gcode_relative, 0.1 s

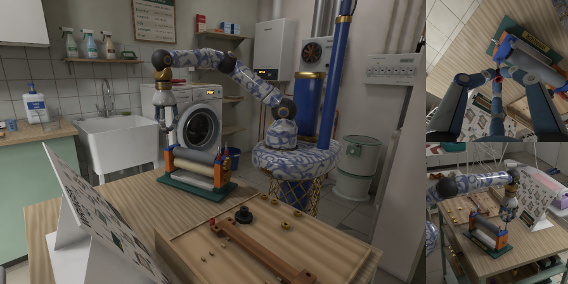R 537 -235 222, -1 0 -100, -23 97 0, 11, tips 0 -10 146, 13 7 147, -13 8 147. Base. Camera 1005 517 444, -66 -69 -30, -72 69 1

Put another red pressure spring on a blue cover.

G91 G1 X0.0 Y0.2 Z-1.8 A0.0 B0.0 C0.0 S0.0
